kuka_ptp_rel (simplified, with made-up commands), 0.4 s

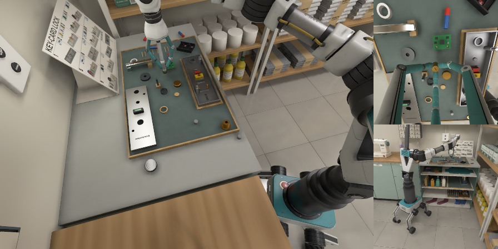R joints 118 32 -98 43 -82 100 17, 758 -275 935, 0 0 -100, -99 10 0, 15, tips 0 -14 199, 11 6 200, -13 7 199. Torso joints 188. Base. Camera 476 307 1466, 19 -50 -84, -97 -24 -7

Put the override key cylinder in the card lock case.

PTP_REL {A1 2.63, A2 11.21, A3 -1.95, A4 11.67, A5 0.90, A6 0.16, A7 15.21}
GRIP(0.5)
SET_torso({t1 1.2})
